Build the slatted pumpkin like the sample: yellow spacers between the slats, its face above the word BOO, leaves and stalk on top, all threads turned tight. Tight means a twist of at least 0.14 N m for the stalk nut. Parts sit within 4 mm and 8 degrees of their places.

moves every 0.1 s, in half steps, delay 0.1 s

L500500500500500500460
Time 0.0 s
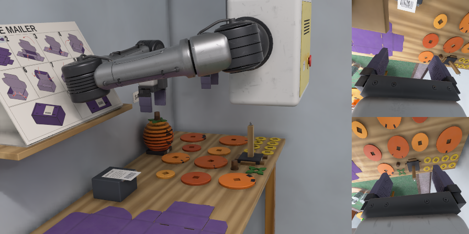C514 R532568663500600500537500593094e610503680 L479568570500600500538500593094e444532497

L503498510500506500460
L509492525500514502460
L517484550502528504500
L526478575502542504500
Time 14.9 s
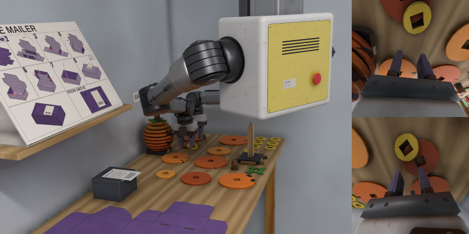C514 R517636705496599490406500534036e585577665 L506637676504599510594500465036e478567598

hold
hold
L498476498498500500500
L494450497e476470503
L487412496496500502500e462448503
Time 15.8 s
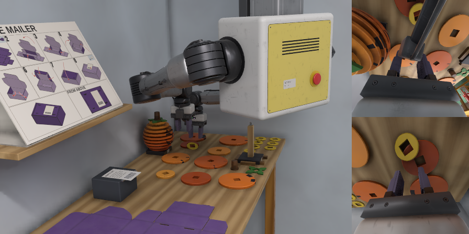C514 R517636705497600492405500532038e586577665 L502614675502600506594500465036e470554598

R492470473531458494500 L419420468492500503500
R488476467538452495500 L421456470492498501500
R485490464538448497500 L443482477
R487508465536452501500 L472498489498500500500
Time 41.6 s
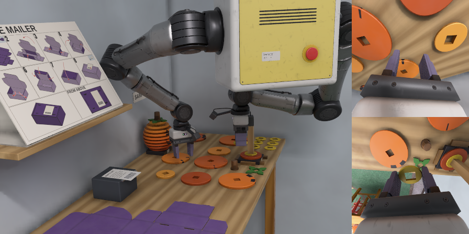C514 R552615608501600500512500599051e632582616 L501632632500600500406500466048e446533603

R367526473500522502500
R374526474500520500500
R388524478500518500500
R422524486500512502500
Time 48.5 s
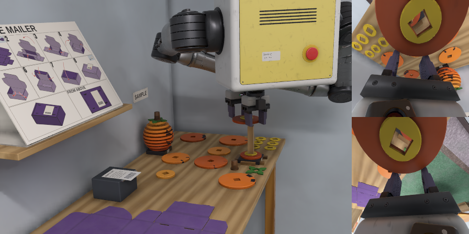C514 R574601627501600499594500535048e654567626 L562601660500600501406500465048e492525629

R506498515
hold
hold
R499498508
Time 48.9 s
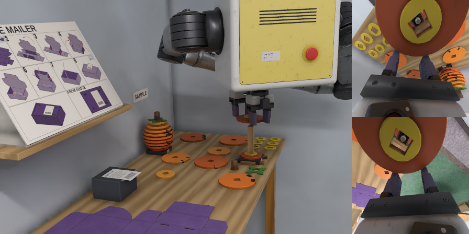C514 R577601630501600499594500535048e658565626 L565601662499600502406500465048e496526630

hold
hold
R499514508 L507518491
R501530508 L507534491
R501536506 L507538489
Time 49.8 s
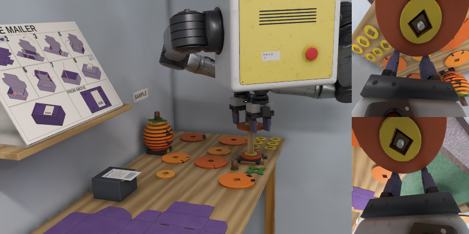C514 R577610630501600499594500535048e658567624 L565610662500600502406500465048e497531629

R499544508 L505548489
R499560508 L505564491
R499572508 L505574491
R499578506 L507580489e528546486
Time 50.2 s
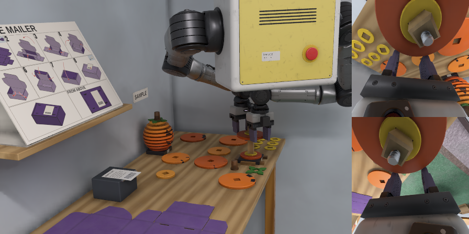C514 R577621630501600499593500535048e658570621 L565620662500600501406500465048e500537627

R499576506 L505578489e530544486
R499560508 L505564491
R499542508504502499508 L505546493498502500507
R501522504 L504526498
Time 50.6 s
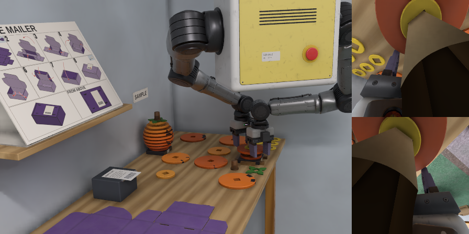C514 R577635629501600499594500535048e657575617 L565635662500600501406500465048e505546624

R502506500 L502510500
R502500500502500502500 L500500502498500498500
R500500498
R500500498500500500500
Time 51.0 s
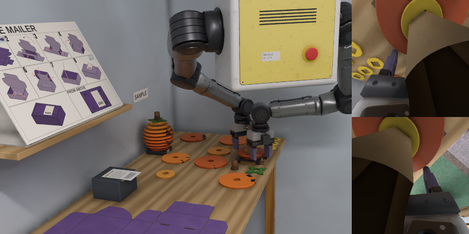C514 R578637629500600500594500535056e657576616 L565637662500600500406500465055e507548623

hold
hold
hold
R501488496e505492507 L497484508500498500500
R505474493 L490466517498492500507
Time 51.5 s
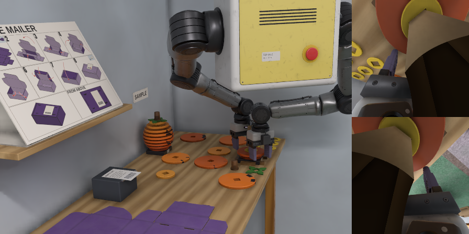C514 R578637629500600500594500535056e657576616 L565637662500600500406500465055e507548623

R514456496 L478448535496470499500
R522444499 L470440546491446495500
R533430506 L461432558489428491500
R540422513 L458428562489420489500e469466510
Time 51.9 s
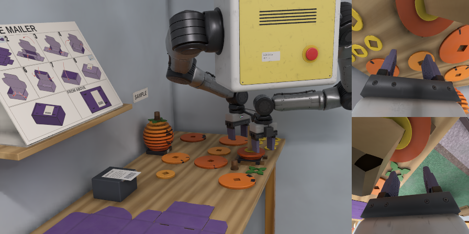C514 R581627628500600500594500535056e661573617 L561625670503600496419500441062e503544625

R544418514 L456428564490416487500e465466509
R544416514 L456426566492414487500e467468508
R544416514 L456428564494416485500e462470505
R542418513 L458428566496416484500
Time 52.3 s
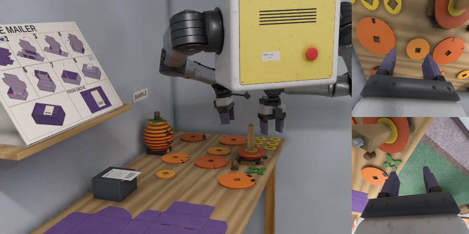C514 R590610631500600500594500535056e670564620 L551610683515599495467500406062e496537627

R542416515500502500500 L456428568498416484500
R542420515 L456428568500418484500
R538428513 L458430566504420485500
R532440510 L461438559504428487500e474464501
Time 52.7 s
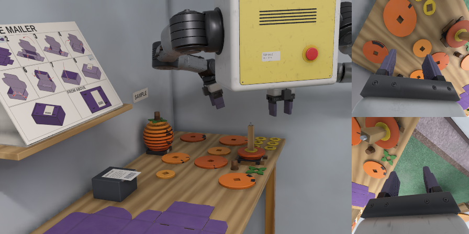C514 R599592634500600501594500534056e678554621 L542595697526596507526500403062e489531627

R523454507 L469454544505444491500
R517470504 L480468531503462494500
R506486501 L492484515501482496500
R502496500
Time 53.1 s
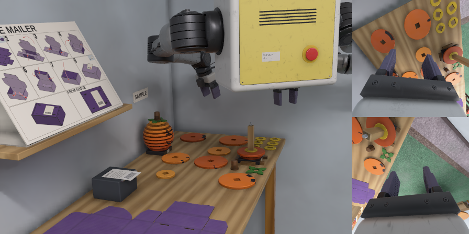C514 R603584635500600500594500534056e683548621 L537586706527594520558500419062e485526627

hold
hold
B501499501
B508495505
B519488510
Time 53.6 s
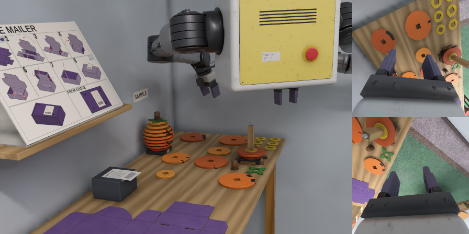C514 R603584635500600500594500534056e683548621 L537586706527594520559500419062e485525627

B527483514
B524484513
B513491508
hold
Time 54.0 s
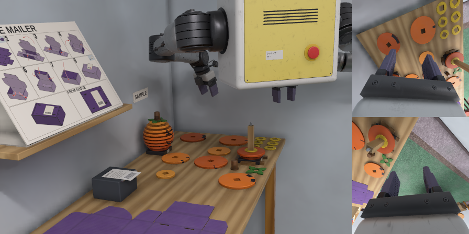C514 R604583647500600501593500537056e684548635 L535586716527594521561500421062e486525634

hold
hold
hold
hold
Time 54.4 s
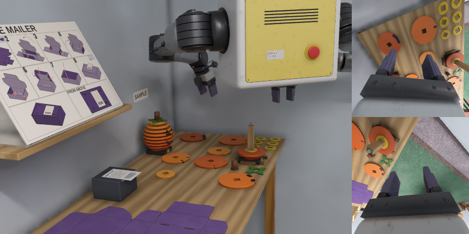C514 R604584647500600500593500538056e684548636 L534586715527594521562500421062e486525635

hold
hold
R500506500 L500506500
R500516500e500516500 L500516500e500516500
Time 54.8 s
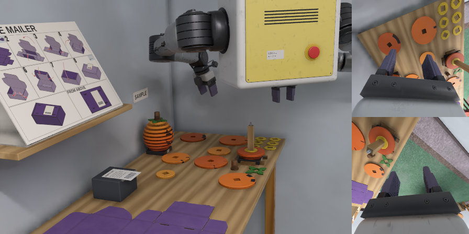C514 R604584647500600500593500538056e684548636 L535586715527594521562500421062e486525635

R500530500e500530500 L500530500e500530500
R500540500e500542500 L500540500e500542500
R500548500e500544498 L500548500e502546500
R500552500e500546498 L500552500e502548500
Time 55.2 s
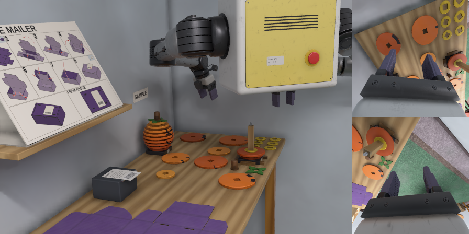C514 R604589647500600500593500538056e684553636 L535592715527594521562500421062e486531635

R500548500e500544500 L500548500e500546500
R500546500e500546500 L500546500e500546500
R500544500e500546500 L500544500e500544500
R500544500e500544500 L500544500e500544500
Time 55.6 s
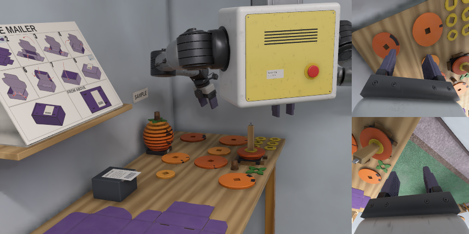C514 R604600647500600500593500538056e684563636 L535602715527594521562500421062e486541635

R500544500e500544500 L500544500e500544500
R500540500e500542500 L500542500e500542500
R500542500e500542500 L500542500e500542500
R500542500e500542500 L500542500e500542500
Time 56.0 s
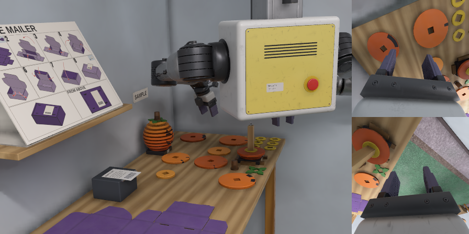C514 R604609647500600500593500538056e684572636 L535611715527594521562500421062e486550635

R500544500e500544500 L500542500e500544500
R500542500e500542500 L500542500e500542500
R500540500e500540500 L500540500e500540500
R500538500e500540500 L500538500e500540500
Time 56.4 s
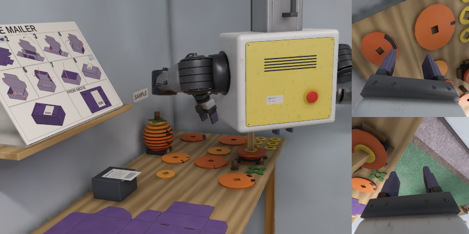C514 R604618647500600500593500538056e684581636 L535620715527594521562500421062e486559635

R500540500e500540500 L500540500e500540500
R500540500e500540500 L500542500e500540500
R500536500e500538502 L500536500e498538500
R500528500e501536504 L500526500e496534501
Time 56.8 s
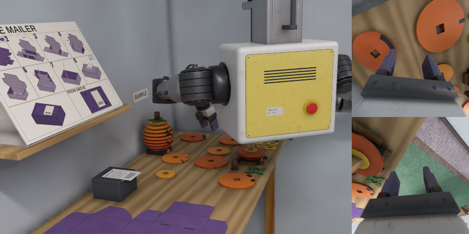C514 R604626647500600500593500538056e684589636 L535629715527594521562500421062e486567635

R500516500e501524504 L500516500e496522501
hold
hold
hold
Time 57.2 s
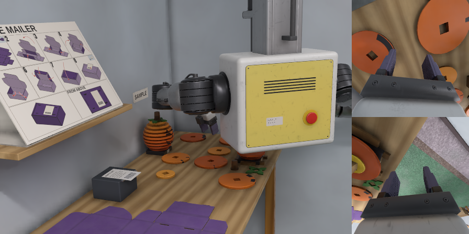C514 R604630647500600500593500538056e684594636 L535632715527594521562500421062e486572635

hold
R500502500 L500502500
L495500507500494500503
L486498518502478498500
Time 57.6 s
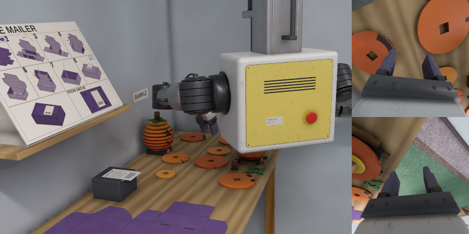C514 R604630647500600500593500538056e684594636 L535632715527594521562500421062e486572635

L474494536505458493500
L459492556511434493500
L450490565513420492500
L450490567513420494500e527488509
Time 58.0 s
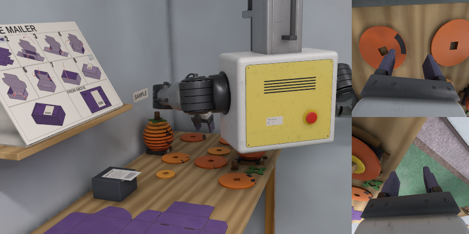C514 R604630647500600500593500538056e684594636 L528631724521592534585500448065e486572635

L459496556511434494500e536492511
L472508536510456497500
L486516516506476499500
L495514505
